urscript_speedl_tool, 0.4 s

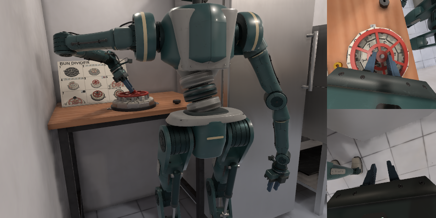R 548 689 1036, -7 97 23, 96 0 27, 30. L -182 156 1202, 53 85 -1, -2 1 -100, 29. Base. Camera 1131, -1 22 98, 100 4 0

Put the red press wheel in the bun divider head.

speedl(in_tool([0.000, 0.000, 0.000, 0.00, 0.00, 0.00]), a=5) # right
rq_move(185) # right
speedl(in_tool([-0.004, -0.001, 0.008, 0.00, 0.00, 0.00]), a=5) # left
rq_move(158) # left
set_base([0.000, 0.000, 0.000])
